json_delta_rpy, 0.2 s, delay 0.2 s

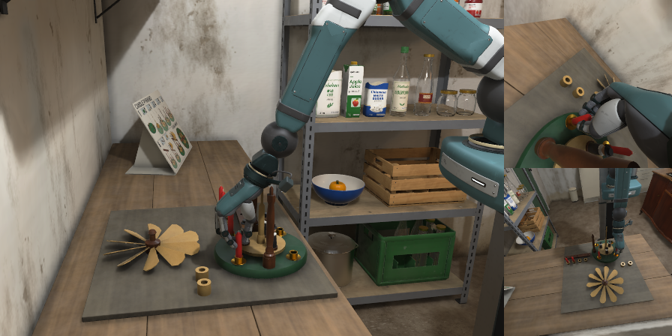R 580 -39 89, -15 -10 -98, 99 5 -16, 7, tips 16 36 124, 25 60 126, 6 56 124. Camera 608 848 521, -6 -96 -29, -100 5 2

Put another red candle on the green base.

{"arm": {"grip": 0.23, "thumb": {"thumb_x": 0.0, "thumb_y": -0.6, "thumb_z": -0.2}, "index": {"index_x": -1.2, "index_y": -0.5, "index_z": 0.3}, "middle": {"middle_x": 0.0, "middle_y": 1.0, "middle_z": 0.5}}}
